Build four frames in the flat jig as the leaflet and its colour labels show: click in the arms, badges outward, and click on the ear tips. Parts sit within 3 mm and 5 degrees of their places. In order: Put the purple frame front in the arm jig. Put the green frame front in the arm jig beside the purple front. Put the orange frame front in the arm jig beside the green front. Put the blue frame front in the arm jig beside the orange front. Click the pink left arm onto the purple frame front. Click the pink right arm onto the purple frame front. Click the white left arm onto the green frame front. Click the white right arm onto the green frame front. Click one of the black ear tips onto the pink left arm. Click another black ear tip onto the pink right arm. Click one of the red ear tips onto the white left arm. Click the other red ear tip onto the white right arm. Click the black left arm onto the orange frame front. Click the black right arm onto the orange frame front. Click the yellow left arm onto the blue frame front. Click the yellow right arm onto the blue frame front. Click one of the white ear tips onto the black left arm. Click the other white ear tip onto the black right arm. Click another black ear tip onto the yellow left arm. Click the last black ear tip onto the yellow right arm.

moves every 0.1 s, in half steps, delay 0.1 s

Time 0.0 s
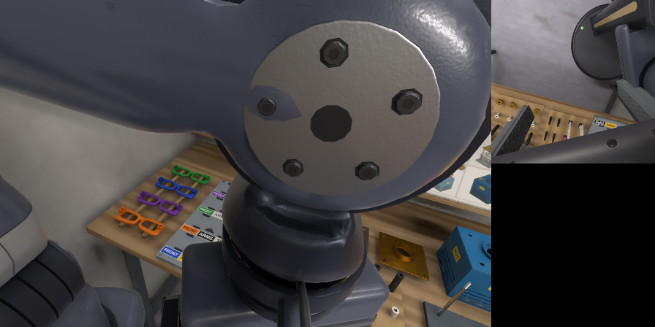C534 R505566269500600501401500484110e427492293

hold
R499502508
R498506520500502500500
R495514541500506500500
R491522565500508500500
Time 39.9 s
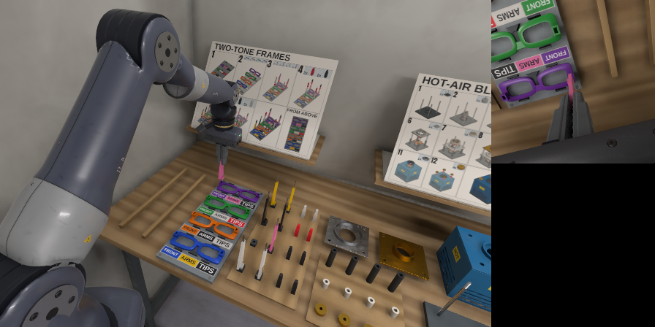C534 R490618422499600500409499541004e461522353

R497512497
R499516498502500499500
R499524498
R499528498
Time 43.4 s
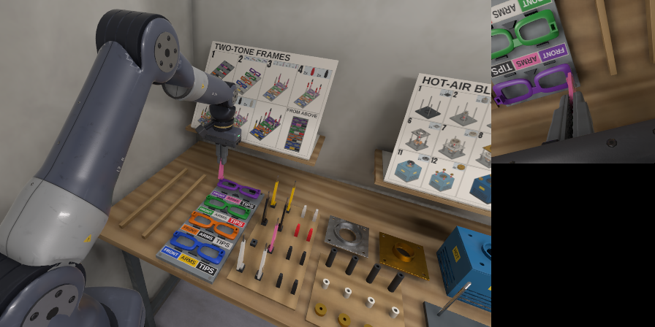C534 R490619423501600502409500542004e461522353

R499510493
R499510496503500500500
R500510497
R500508497
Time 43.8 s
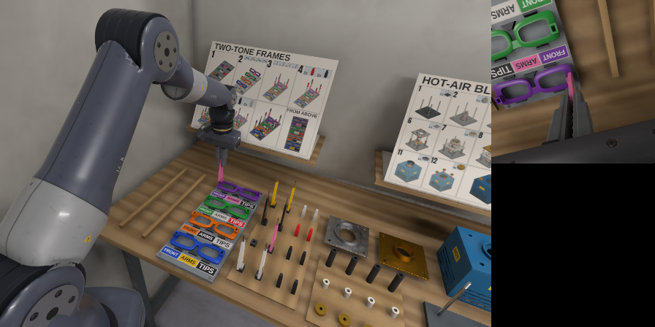C534 R490621422501600503409500542004e461521353

hold
hold
R499500498500500500518
hold
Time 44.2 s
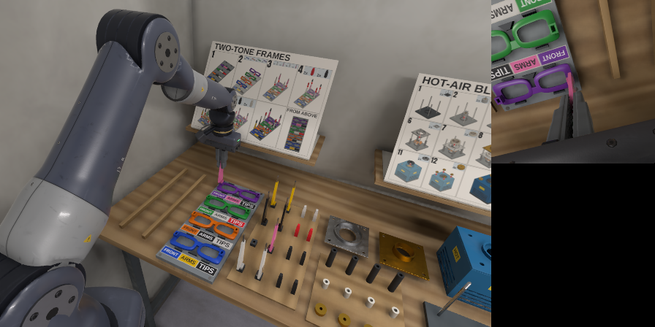C534 R490622422501600503409499542004e461522353

hold
hold
hold
hold
R500486500
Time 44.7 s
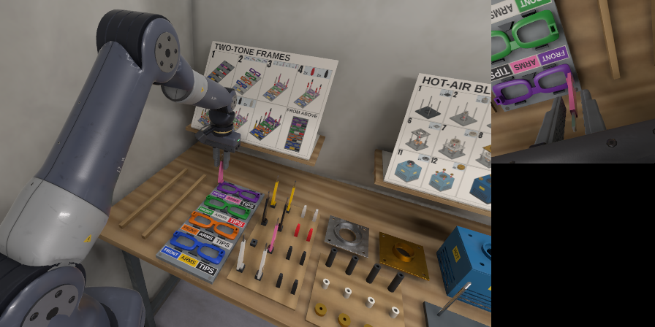C534 R490622422501600503409499542022e461522353

R500468500
R500444497
R502426493
R510430484
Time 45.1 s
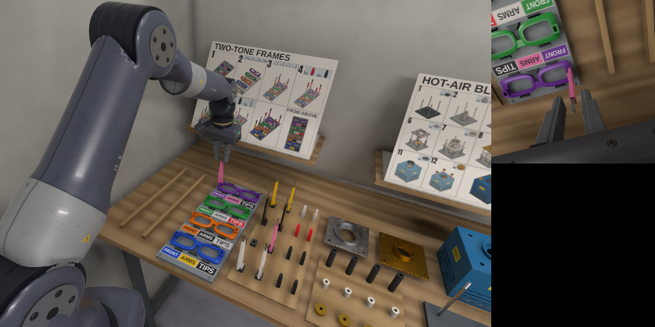C534 R490613422501600503409499542022e460519351

R517446470
R530470446
R542488423
R551498411
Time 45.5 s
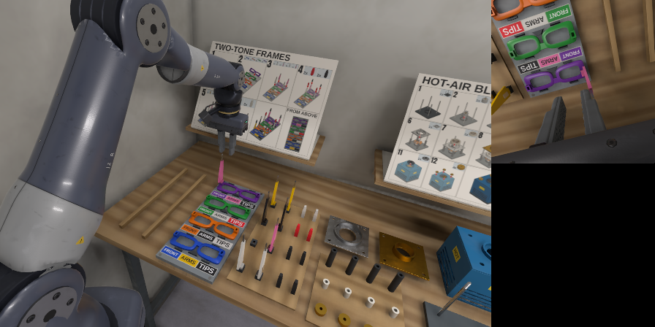C534 R494604415501600503409499542022e460513343

R554500405497500500500
R554500405
R556500404
R553500404
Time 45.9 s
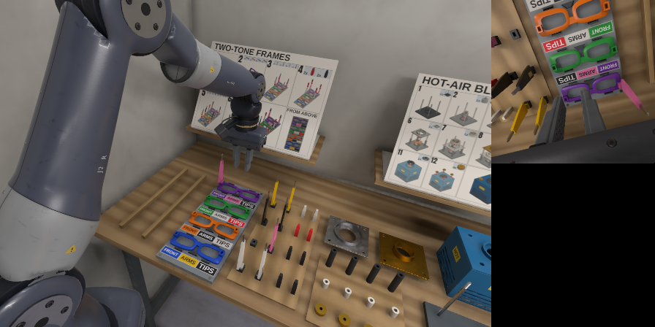C534 R505604395501600503409500542022e463507332

R553500404498500501500
R554500405
R554500405497500500500
R551500411
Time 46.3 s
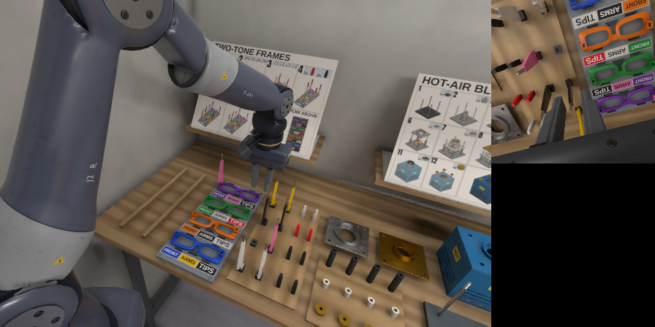C534 R519604372500600502409499542022e466503322

R544506422497500500500
R532520442
R519532466
R508532485
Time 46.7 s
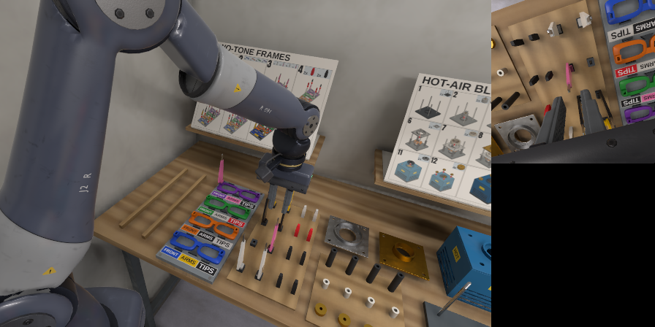C534 R527607357500600501409499542022e470502316

R501522494
R498510501
R498502501
hold
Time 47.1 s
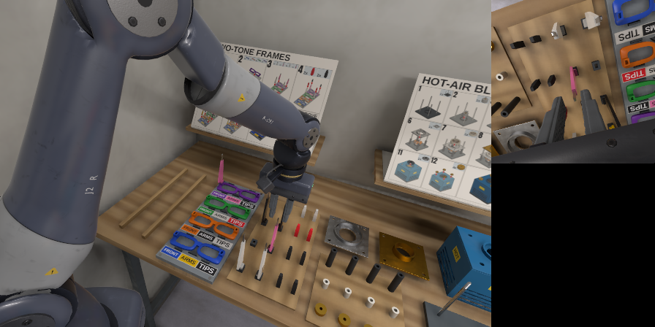C534 R528612356500600501409500542022e472504316

hold
R500508500
R498520501
R498536501
R498548501
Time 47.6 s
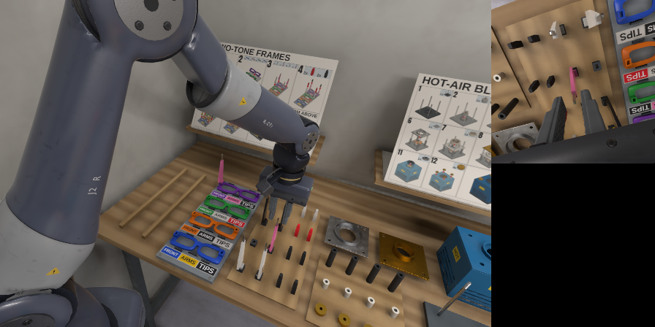C534 R528614356500600501409500542022e473504317

R500544500
R499534498
R499524498
R498516501
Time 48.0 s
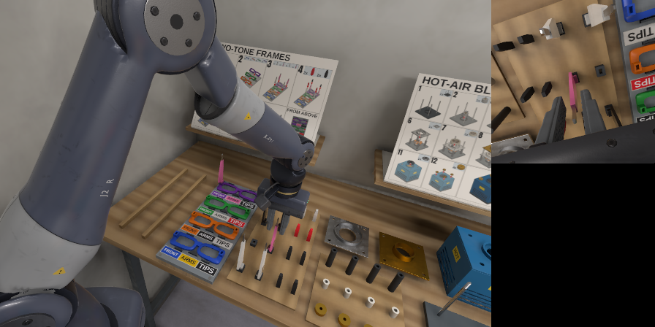C534 R528624356500600501409500542022e477508320

hold
hold
R499500498500500500478
hold
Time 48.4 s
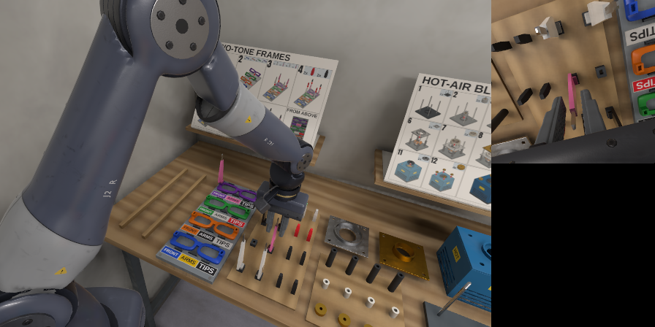C534 R528625356500600501409500542022e478509321

hold
hold
hold
hold
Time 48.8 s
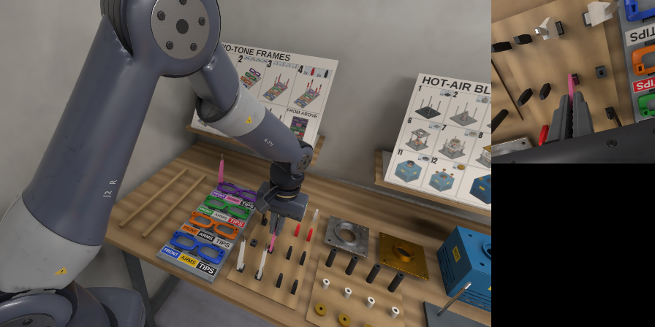C534 R528625356500600501409500542004e478509321

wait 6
R498486501
R498472501
R499446498
R500424500
R500408503
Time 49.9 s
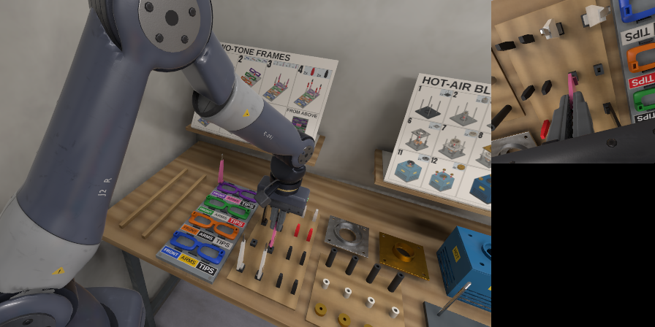C534 R528619356500600501409500542004e475506319

R499402511
R496410529
R492426553
R492450577
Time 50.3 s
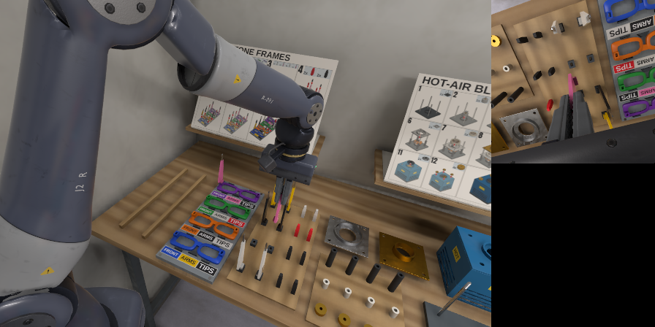C534 R527599359500600501409500542004e468501315

R490472594
R486488602
R486496602
R486504602
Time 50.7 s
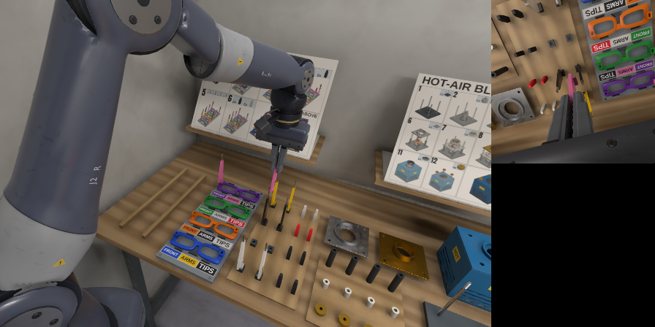C534 R526591376500600500409500541004e469505323

R488512598
R491532586
R492554569
R495574544
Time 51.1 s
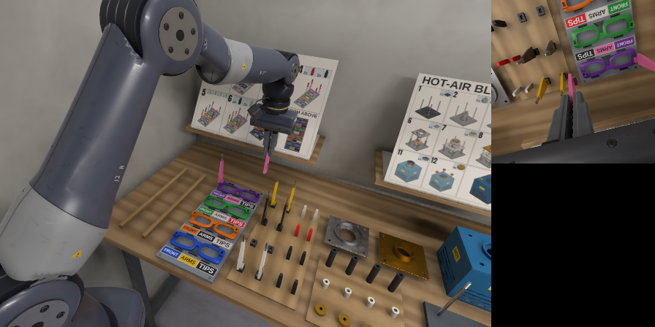C534 R523593398500600500409500541004e472514337

R495588522
R496582508
R498564501
R500542497
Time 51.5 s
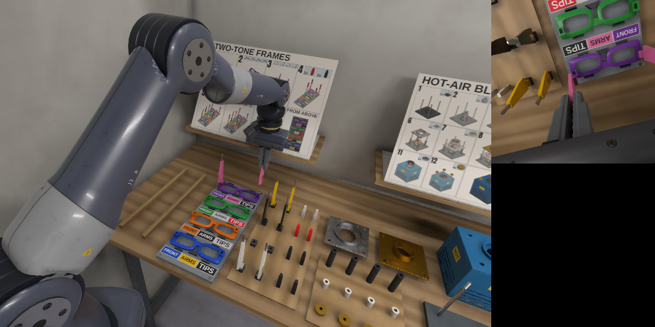C534 R522612407500600500409500542004e475522345

R500522497
R499508498
hold
hold
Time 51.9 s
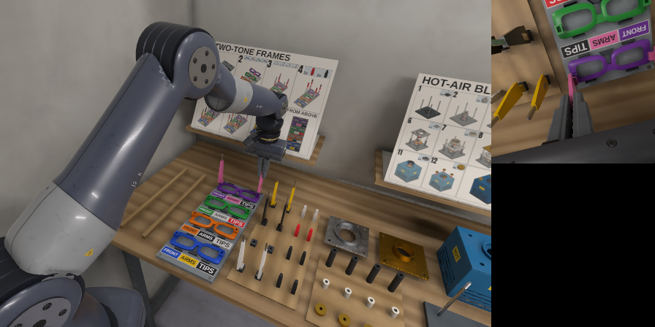C534 R522619407500600501409499542004e477524346

hold
hold
R500498497
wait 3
R499502498
R497508497
R497512497
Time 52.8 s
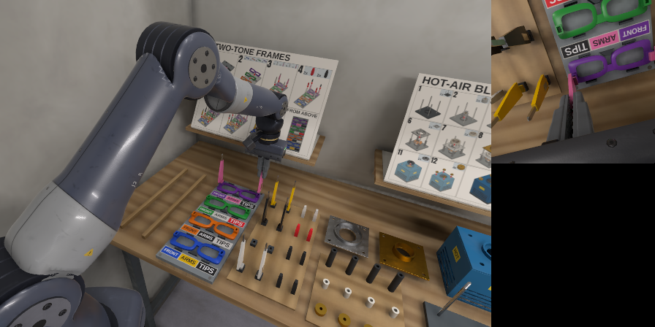C534 R522619407500600501409500542004e477524346

R499512498
R499518498
R499524498
R499528498
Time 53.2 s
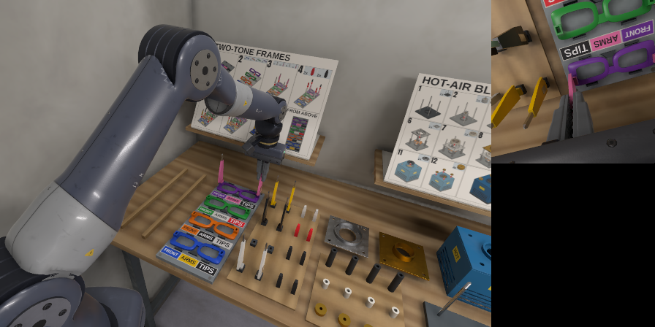C534 R522622407500600501409499542005e477525347

R499534498
R499534498
R499532498
R499524498
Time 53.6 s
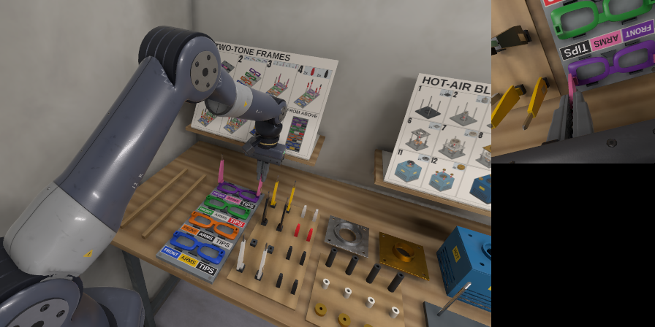C534 R522622407500600501409500542004e477526347

R499512498
R499502498
R499492498
R499490498
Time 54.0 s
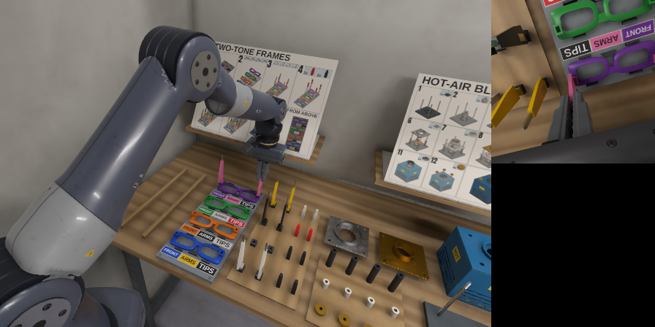C534 R522622407500600501409500542004e477525347

hold
hold
hold
R499502498
R500506497500500500518
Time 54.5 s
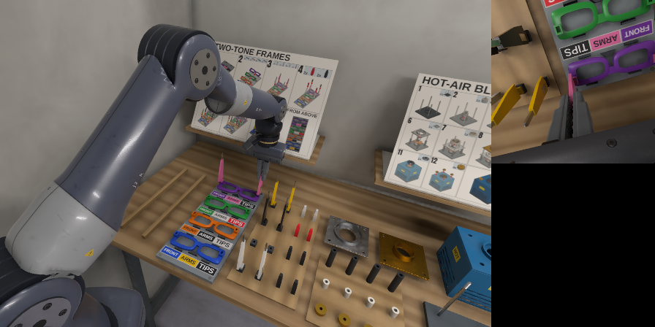C534 R522621407500600500409500542004e477525347

R500506497
hold
hold
hold
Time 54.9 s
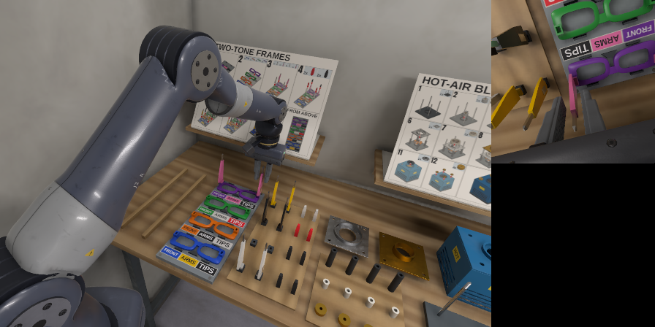C534 R522622407500600500409500542022e477525347

hold
R499484498
R499468498
R499442498
R497424497
R496428483
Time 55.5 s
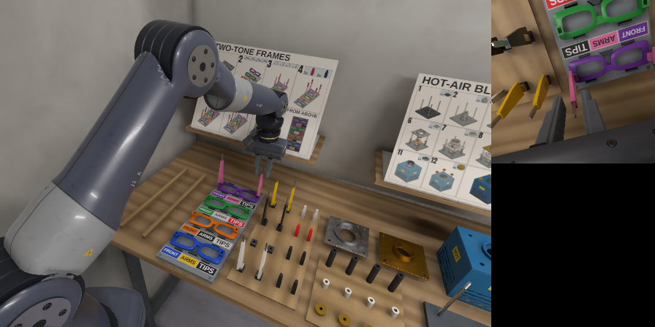C534 R522615407500600500409500542022e476523345

R491444464
R485470435
R478488411
R475498398
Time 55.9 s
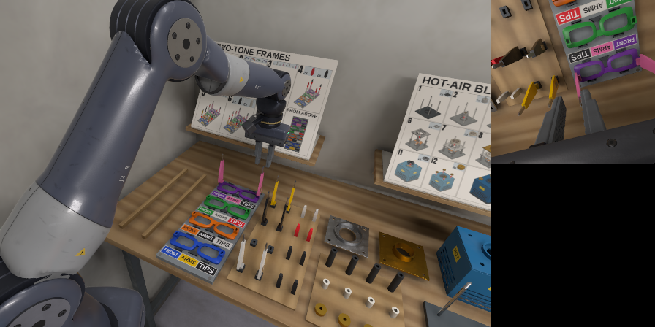C534 R521604401500600501409500541022e472514337

R476500393
R473500390500500500500
R473498390
R474500391
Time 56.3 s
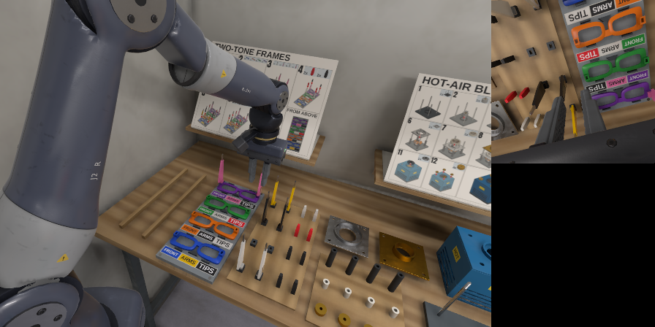C534 R515604376500600501409499542022e465503322

R476500393
R475502398
R477506407
R483518433
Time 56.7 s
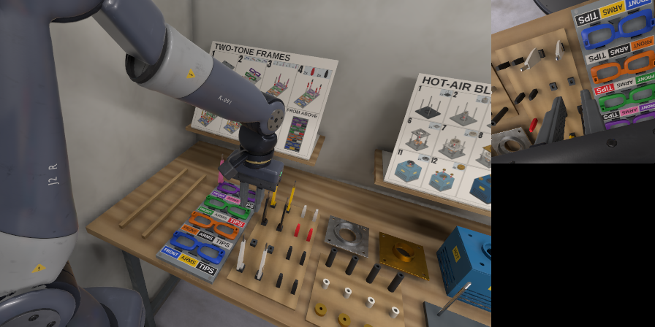C534 R509604352500600501409499542022e457496309

R491532458
R496532480
R499522496
R500510500
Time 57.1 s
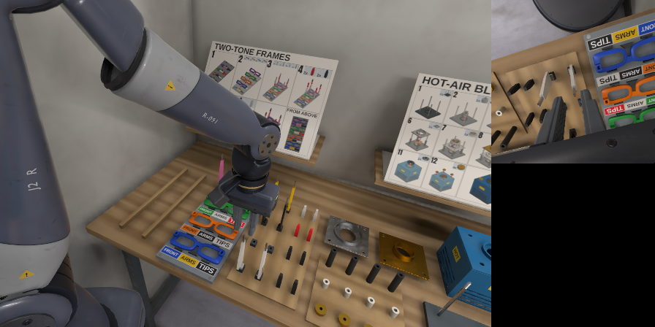C534 R506610342500600501409499542022e456495305

hold
R500500500
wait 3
R498500501
R500500503
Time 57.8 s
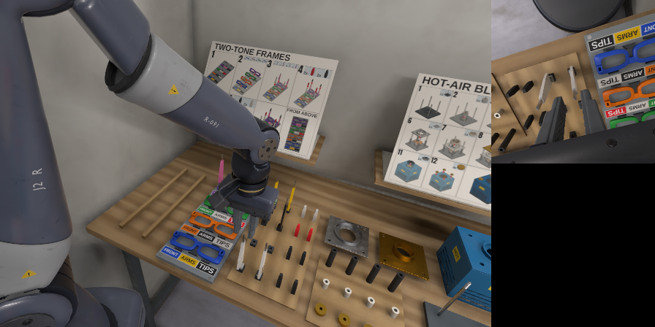C534 R507611342500600501409500542022e457496306

hold
hold
hold
R500510500
R500522500
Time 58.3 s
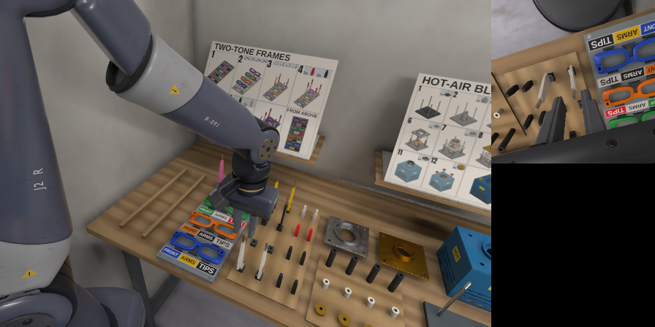C534 R507611342500600501409500542022e457496306

R498538501
R497548500
R497546500
R500536500
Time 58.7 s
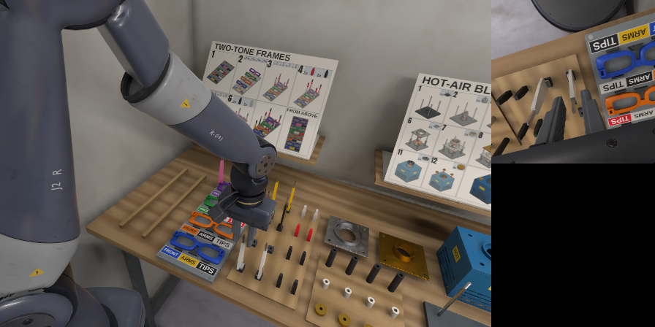C534 R506620342500600501409500542022e461498310

R500524500
R500516500
hold
hold
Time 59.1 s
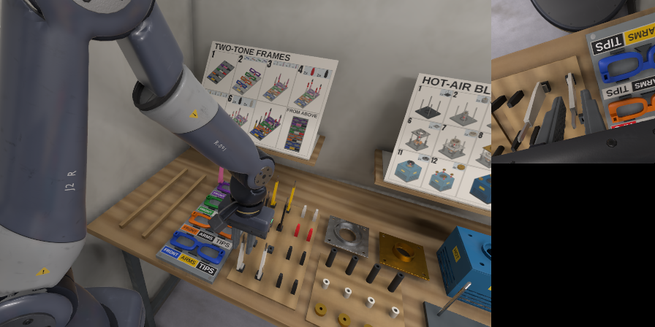C534 R507625342500600501409500542022e465500312

R499500498500500500478
hold
R500500500
hold
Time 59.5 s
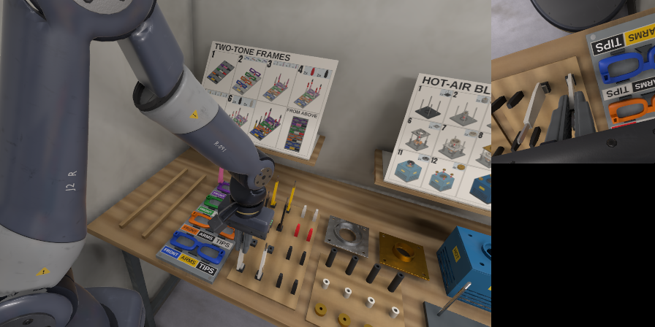C534 R506625342500600501409500542007e466500313

hold
hold
R498486501
R497470503
R493458514
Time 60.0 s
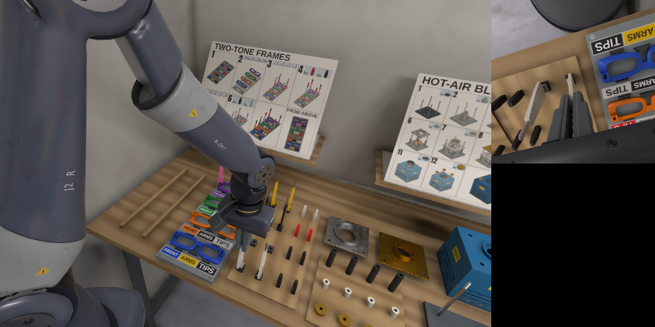C534 R507624343500600501409500542005e465499312

R486454530
R475464557
R464482582
R460490596
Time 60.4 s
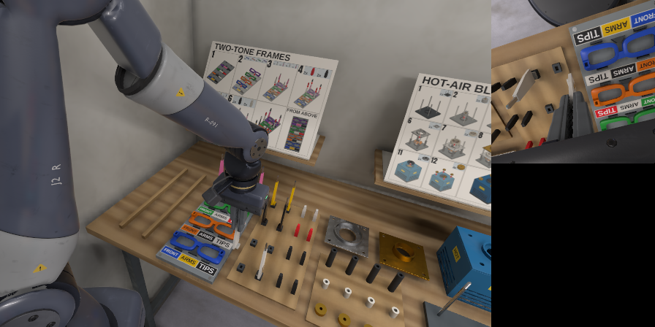C534 R502615352500600500409500542004e459497311

R457492601
R457494601
R455494602
R457492601
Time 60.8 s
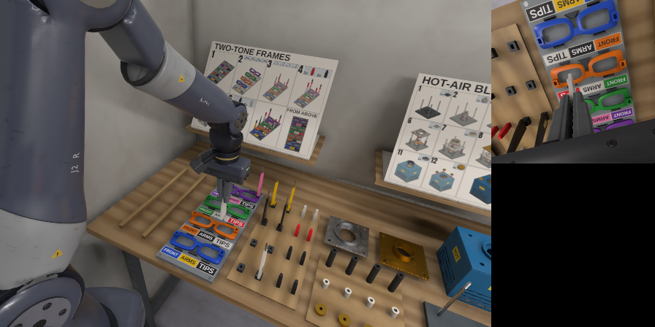C534 R493613374500600500409500542004e457500321

R457492598
R459494594
R463500583
R473514561
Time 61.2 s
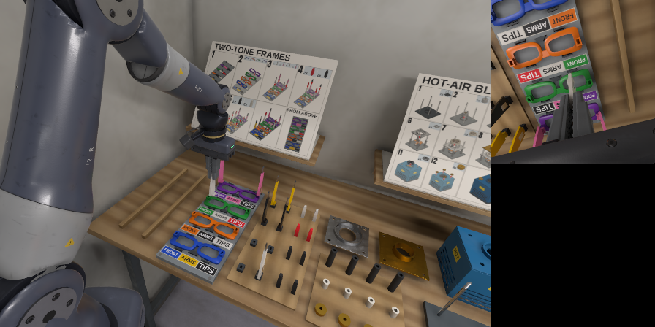C534 R485612393500600500409500542004e455504332

R485530536
R493530516
R498520504
R500510497
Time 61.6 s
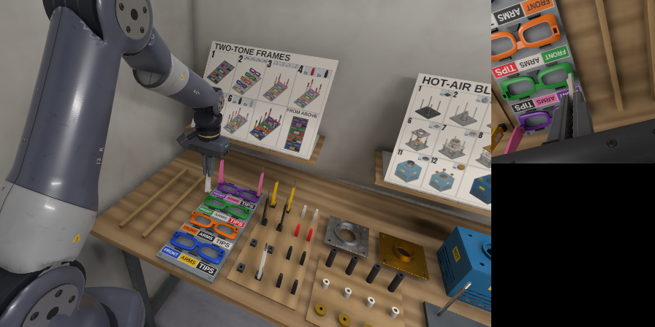C534 R481618403500600500409500542004e455509340

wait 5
R500498497
hold
hold
hold
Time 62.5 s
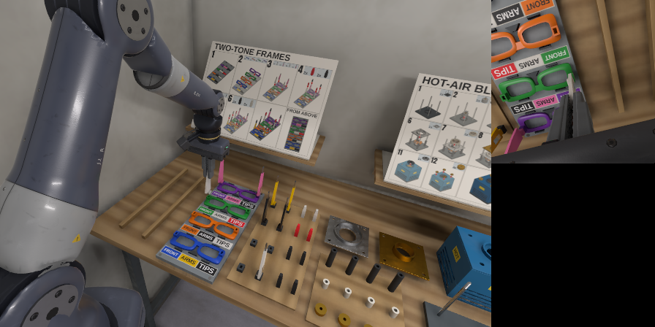C534 R481618402500600500409500542004e455509340

R499504498
R499508498
R499512498502498499500
R499512498
R499516498500500500500
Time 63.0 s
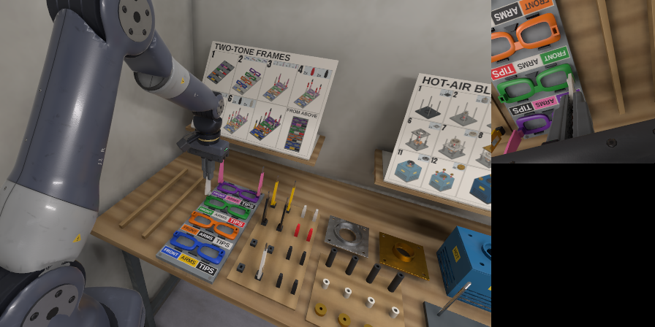C534 R481620402500600501409500542004e455510341

R499522498
R502522499
R500530497
hold
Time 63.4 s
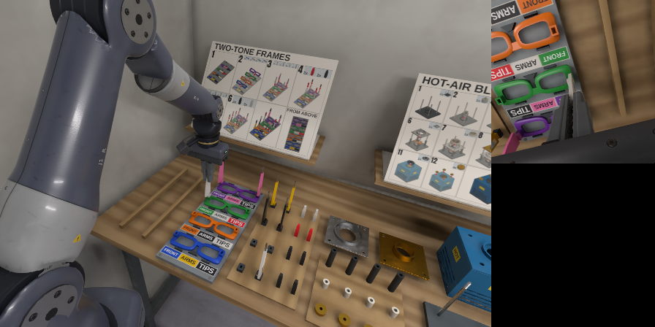C534 R481622402500600501409500541004e456511342

R499528498
R499520498
R499512498
R500502497
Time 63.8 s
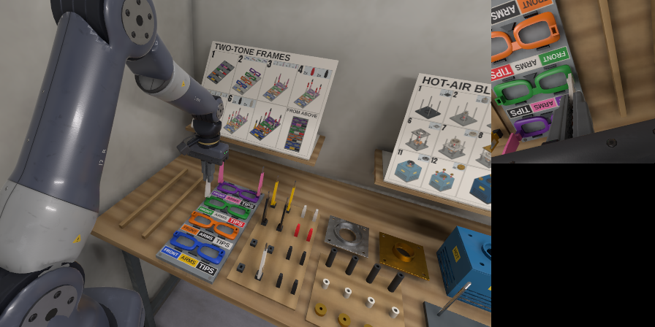C534 R481622402500600501409500541004e456511342

R500494497
R500492497
hold
hold
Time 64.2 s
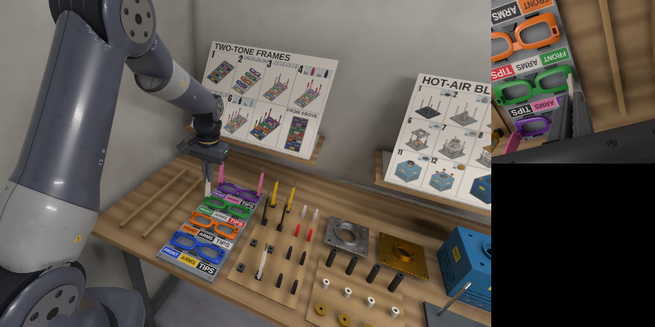C534 R481621402500600501409500541004e456510341

hold
R500502500
R500506500500500500518
hold
hold
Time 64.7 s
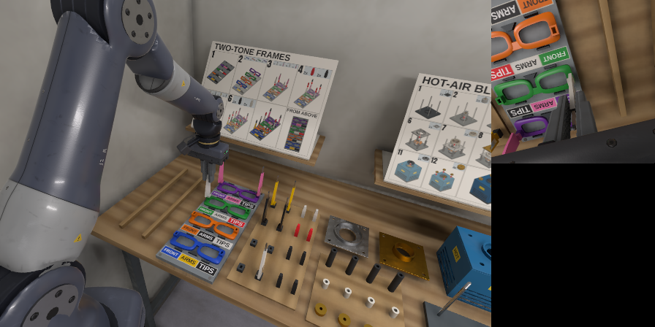C534 R481622402500600501409500541010e456511342

hold
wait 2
R500486497
R500470497
R500444497
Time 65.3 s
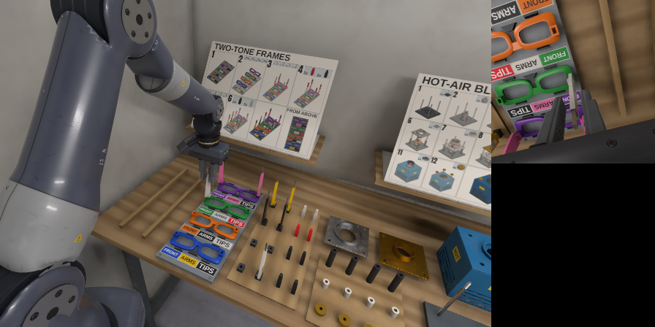C534 R481621402500600501409500541022e456510341

R502426496
R508428485
R517444470
R529468447
